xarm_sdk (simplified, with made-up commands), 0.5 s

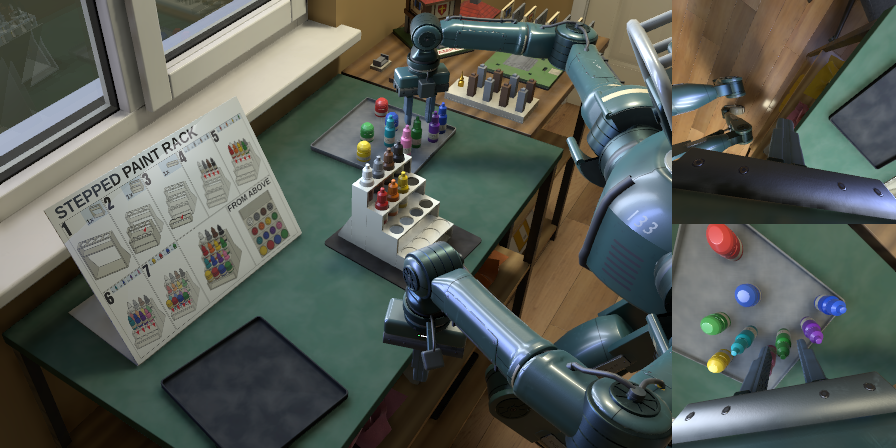R 354 -570 839, 1 0 -100, -98 -20 -1, 36. L 429 163 883, 0 0 -100, 96 -27 0, 0. Base. Camera 564 838 1766, -1 -75 -66, -100 2 0
right.set_servo_cartesian([354.0, -570.0, 838.9, -179.6, 0.0, -78.5])
right.set_gripper_position(281)
left.set_servo_cartesian([428.7, 163.3, 883.4, 179.9, 0.0, 74.2])
left.set_gripper_position(0)
base.move(0.0, 0.0, 0.0)

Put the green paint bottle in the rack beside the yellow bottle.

right.set_servo_cartesian([354.6, -569.9, 825.4, -179.4, 0.0, -78.5])
right.set_gripper_position(3)
left.set_servo_cartesian([428.7, 163.4, 883.4, 179.9, 0.0, 74.2])
base.move(-0.1, -0.1, 0.0)
